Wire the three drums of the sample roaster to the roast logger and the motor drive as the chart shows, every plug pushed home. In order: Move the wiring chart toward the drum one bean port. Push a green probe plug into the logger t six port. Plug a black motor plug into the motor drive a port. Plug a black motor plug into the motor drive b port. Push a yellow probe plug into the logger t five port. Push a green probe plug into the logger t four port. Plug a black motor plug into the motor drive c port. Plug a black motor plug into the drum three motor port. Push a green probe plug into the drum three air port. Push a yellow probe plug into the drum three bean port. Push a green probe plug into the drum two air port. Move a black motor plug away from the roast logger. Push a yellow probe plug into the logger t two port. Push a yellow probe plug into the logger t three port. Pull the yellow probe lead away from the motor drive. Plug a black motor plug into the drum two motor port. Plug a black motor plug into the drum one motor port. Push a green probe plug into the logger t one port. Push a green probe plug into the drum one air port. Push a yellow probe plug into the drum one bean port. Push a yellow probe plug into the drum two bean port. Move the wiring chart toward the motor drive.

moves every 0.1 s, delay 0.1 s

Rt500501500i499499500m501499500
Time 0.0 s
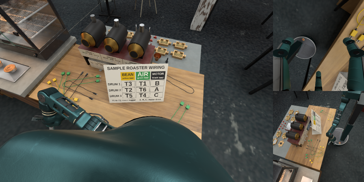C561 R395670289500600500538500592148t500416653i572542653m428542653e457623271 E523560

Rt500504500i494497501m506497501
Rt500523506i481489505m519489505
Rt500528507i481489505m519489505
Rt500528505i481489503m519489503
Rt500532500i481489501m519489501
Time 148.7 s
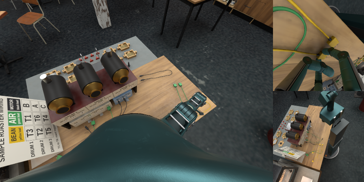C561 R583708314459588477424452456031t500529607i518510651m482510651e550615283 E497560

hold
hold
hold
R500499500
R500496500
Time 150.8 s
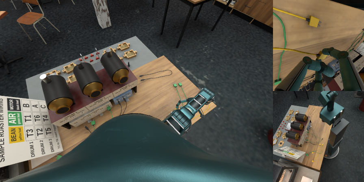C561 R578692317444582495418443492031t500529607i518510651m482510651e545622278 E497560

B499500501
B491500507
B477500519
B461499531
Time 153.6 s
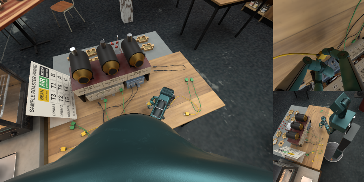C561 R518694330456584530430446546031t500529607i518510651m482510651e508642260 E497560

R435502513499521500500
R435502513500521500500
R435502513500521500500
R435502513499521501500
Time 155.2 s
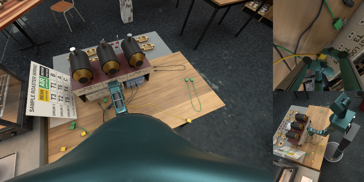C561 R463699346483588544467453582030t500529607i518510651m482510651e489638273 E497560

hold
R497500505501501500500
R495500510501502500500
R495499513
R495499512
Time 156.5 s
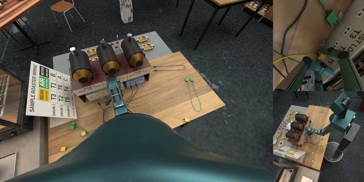C561 R460699353484588545468452582030t500529607i518510651m482510651e486634280 E497560

R498499507
R497499508
R496500509
R496500509
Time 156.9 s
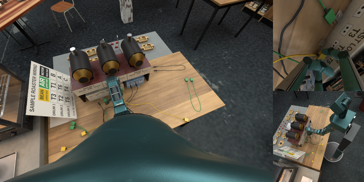C560 R459699355484588544468453582030t500529607i518510651m482510651e485633283 E497560

R496499510
R495498511
R495499512
R494499513
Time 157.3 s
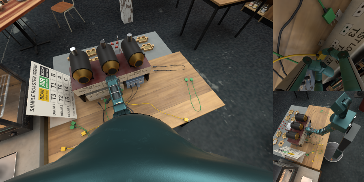C560 R459699357484588544468453582030t500529607i518510650m482510651e484632285 E497560

hold
R496499509
R498498504
R499498500
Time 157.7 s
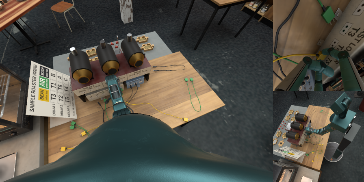C560 R459699356484588544468453582030t500529607i517510650m482510651e485632284 E497560

R499499500
R499499500
hold
R500499501
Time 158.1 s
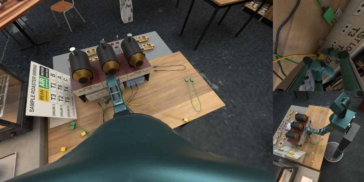C561 R459699355484588545468452582030t500529607i518510650m482510651e485633282 E497560

Ri503502499m497502499
Ri508504498m491505499
Rm492505498
Ri509505499m490506500
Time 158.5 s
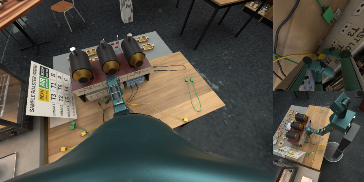C561 R459699356483588545468452582041t500529607i524514649m475515649e485632283 E497560

R500500499i504503502m497502502
Ri501501503m501500502
Ri498499503m505497503
Rm507496503
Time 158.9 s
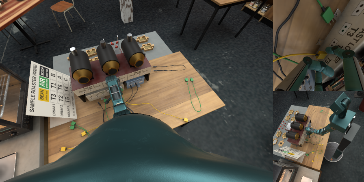C561 R459699356483588545468452582044t500529607i527516651m474515652e485632283 E497560

Rm502499501
hold
Rm498501499
hold
hold
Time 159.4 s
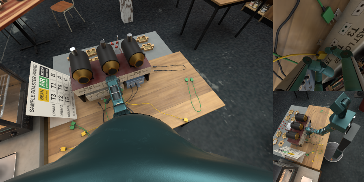C561 R459699356483588545468452582041t500529607i525515652m475514653e485633283 E497560

R501496499
R503492498
R509489499502499501500
R516489501
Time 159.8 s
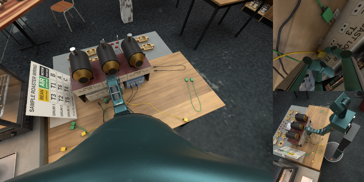C561 R461696355483587546468451581042t500529607i525515652m475514653e487634281 E497560

R526491503503498501500
R535492506504498502500
R543493507505498502500
R546493507505497502500
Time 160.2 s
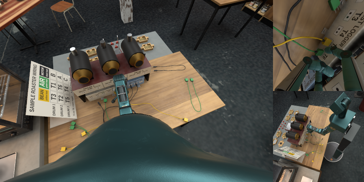C561 R477692358479584550467445577042t500529607i525515652m475514653e493636278 E497560

R542495505505497502500
R535496504504498501500
R526497503503499501500
R519497503
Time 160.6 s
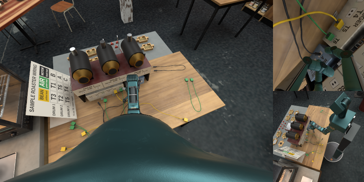C561 R489690360475581554466441573042t500529607i525515652m475514653e499637276 E497560

R512499502501500500500
R507499501501500500500
R504500500
hold
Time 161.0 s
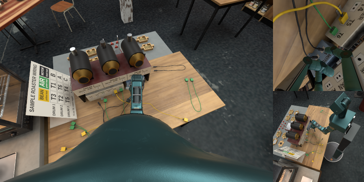C561 R493690360475580555466440572042t500529607i525515652m475514653e501637275 E497560

R500500500
hold
hold
hold
B497500498
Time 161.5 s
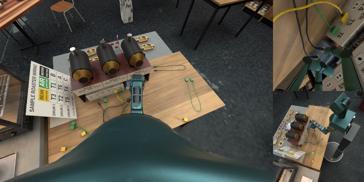C561 R493690360475580555466440572041t500529607i525515652m475514653e501637275 E497560

B489500489
B477501474
B465502455
R502497495 B454503441
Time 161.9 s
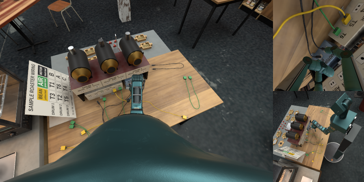C561 R493691359475580554466440573042t500529607i525515652m475514653e501637274 E497560

B445504432
R502498497 B439505425
B434506421
B433507422
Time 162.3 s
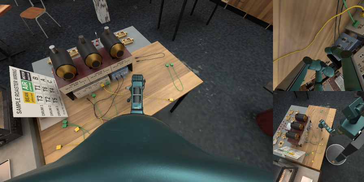C561 R493690360475580555466440572042t500529607i525515652m475514653e499637279 E497560

B434507424
B437506430
B442505439
B450505449
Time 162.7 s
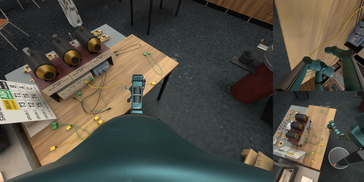C560 R493690361474580555466440572042t500529607i525515652m475514653e500637276 E497560

R498501502 B461504460
B472503474
B485502489
R498502504 B497502499
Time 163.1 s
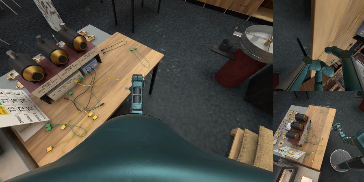C560 R493689361475580555466439572042t500529607i525515652m475514653e501638277 E497560

R498502503 B508502502
B518502499
B527502496
B535502494
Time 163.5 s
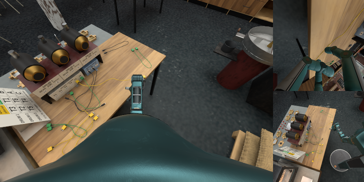C560 R493690361475580555466440572042t500529607i525515652m475514653e501637274 E497560

B543501494
B550501495
B557501496
B562500497
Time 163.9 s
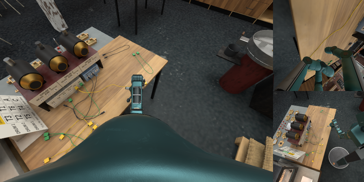C560 R493690360475580555466440572042t500529607i525515652m475514653e501637276 E497560

B566500497
B569500499
B572500500
B573499500
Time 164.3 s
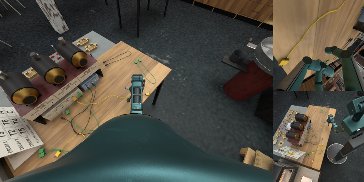C561 R493690360475580555466440572042t500529607i525515652m475514653e501637276 E497560

B572499500
B571499502
B568499503
B564499504
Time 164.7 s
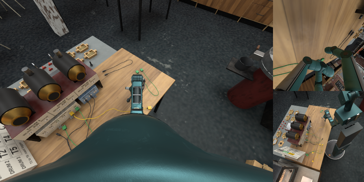C561 R493690360475580554466440572042t500529607i525515652m475514653e501637272 E497560

B559499504
B554499505
B546499505
B539499505
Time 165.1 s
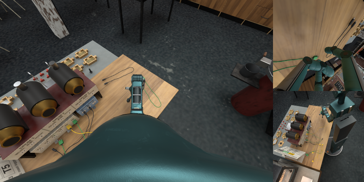C561 R493690360475580554466440573041t500529607i525515652m475514653e501637275 E497560

B530499504
B522499504
B512499503
hold
